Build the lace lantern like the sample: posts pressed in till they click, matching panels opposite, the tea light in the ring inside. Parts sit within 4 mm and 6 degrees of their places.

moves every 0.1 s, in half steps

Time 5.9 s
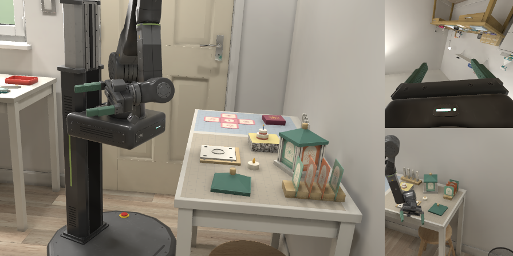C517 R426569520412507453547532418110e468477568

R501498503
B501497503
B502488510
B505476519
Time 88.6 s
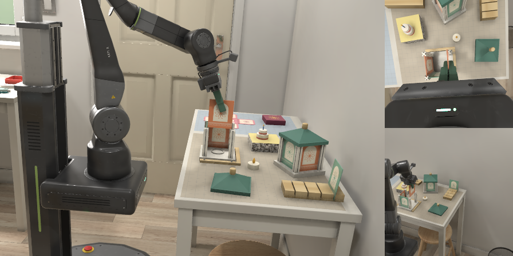C517 R529584569539592497492500400001e425488560

R500522500
R500536500
R500550500
R500560500
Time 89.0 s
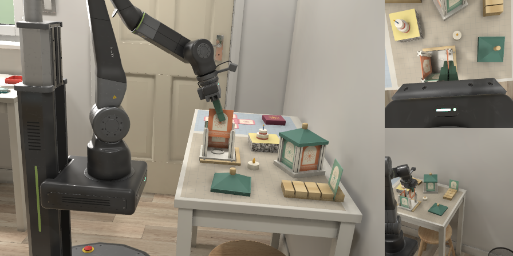C517 R529593569539592497492500400001e430487562

R500564500
R500564500
R500560500
R500544500
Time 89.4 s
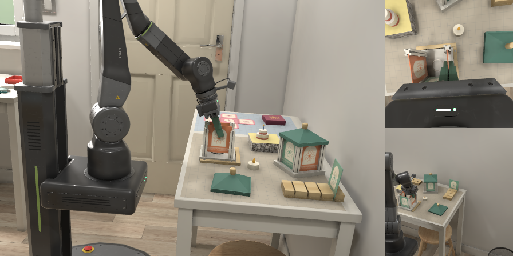C517 R529606569539592496492500400001e441487566

R498528499
R498512499
hold
hold
R500500500500500500519
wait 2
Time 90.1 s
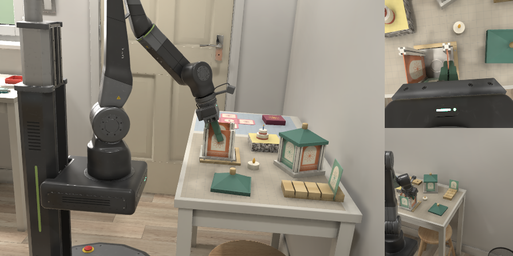C517 R529609569539592497492500400001e445487567

hold
hold
hold
hold
hold
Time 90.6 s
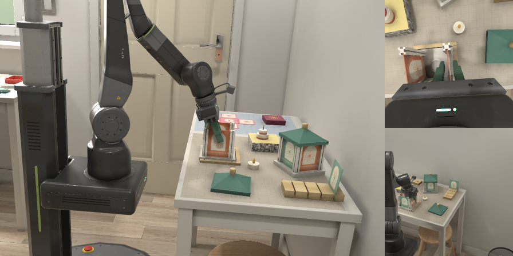C517 R529609569539592497492500400020e445487567

R500498500
hold
hold
hold
R500470500
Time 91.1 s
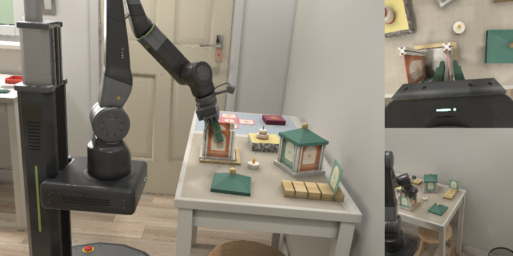C517 R529609569539592497492500400020e444487567

R504438498
R514420488500504500500
R534420474501510503500
R563438454500524507500
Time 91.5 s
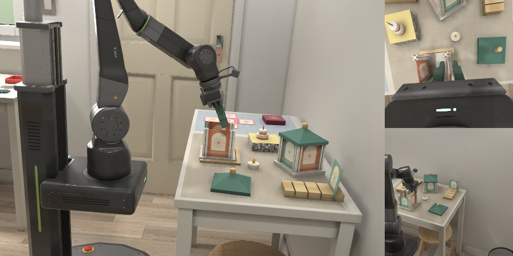C517 R533593566538592496488500401020e435487564

R585462437501540510500
R594486428503550514500
R594500428506556513500
R591510431506558513500
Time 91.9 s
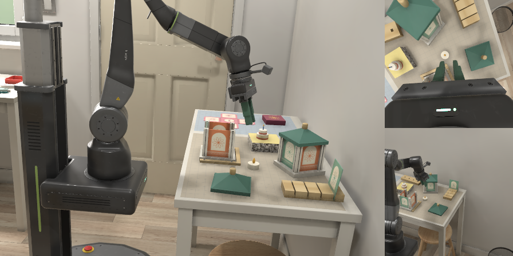C517 R552588552526596487455501411020e456489567

R586514435507558511500
R582516437508558510500
R580516441510560511500
R582516442511558509500
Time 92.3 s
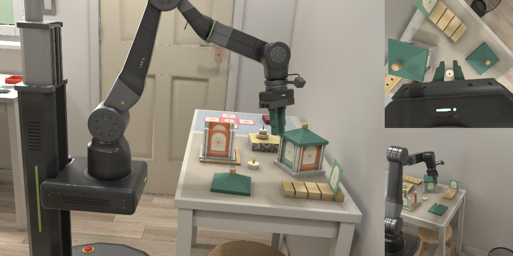C517 R571592538511598486420500440020e482497564

R584516441512558507500
R586514438513558505500
R591514438512556503500
R594514437512552500500
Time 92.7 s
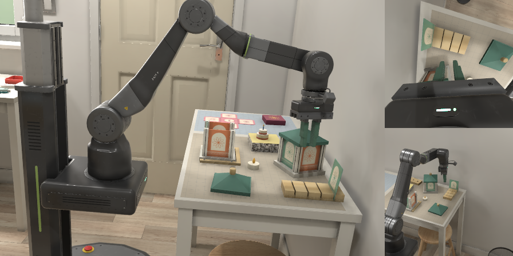C517 R591595524501600493402499479020e505511556

R590514440512548500500
R572510450510534499500
R551506465507520497500
R526500483502510497500
